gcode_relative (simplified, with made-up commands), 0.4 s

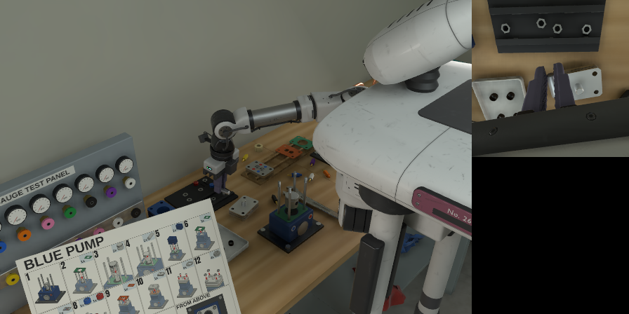R 723 8 910, 13 2 -99, 22 -98 0, 10. Base. Camera -176 713 1751, 64 -55 -54, -67 -74 -3

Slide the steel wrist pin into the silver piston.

G91 G1 X-81.5 Y-45.9 Z22.9 A0.2 B0.3 C-6.4 S7.3
